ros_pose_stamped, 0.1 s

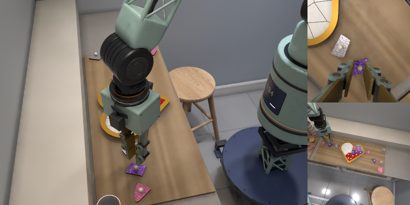R 714 233 77, -1 -2 -100, -63 78 -1, 24. Base. Camera 772 752 783, -15 -70 -70, -98 22 -1
pose: {position: {x: 0.7135, y: 0.2334, z: 0.0770}, orientation: {x: 0.334, y: -0.942, z: 0.007, w: 0.009}}
gripper: {position: 0.0240}
base: {forward: 0.0000, left: 0.0000, turn_left: 0.000}

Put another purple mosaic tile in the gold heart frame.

pose: {position: {x: 0.7167, y: 0.2422, z: 0.0592}, orientation: {x: 0.335, y: -0.942, z: 0.000, w: -0.001}}
base: {forward: 0.0000, left: 0.0001, turn_left: 0.000}
